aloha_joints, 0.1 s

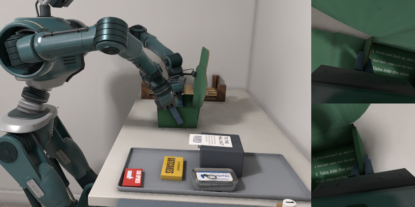R joints 103 19 -122 99 -116 56 -90, 537 -59 32, 50 3 -86, 6 -100 -1, 10. L joints 95 31 -110 87 -95 67 -118, 545 151 20, 19 1 -98, 7 -100 0, 2. Torso joints 382. Base. Camera 519 -1149 410, -6 96 -28, 100 7 2
[1.651, 0.535, -1.925, 1.518, -1.660, 1.170, -2.051, 0.02, 1.792, 0.335, -2.126, 1.730, -2.029, 0.975, -1.574, 0.09, 0.382, 0.000, 0.000, 0.000]

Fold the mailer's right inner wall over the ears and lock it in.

[1.643, 0.526, -1.917, 1.489, -1.626, 1.180, -2.084, 0.00, 1.756, 0.322, -2.139, 1.702, -2.045, 0.952, -1.574, 0.08, 0.381, 0.000, 0.000, 0.000]
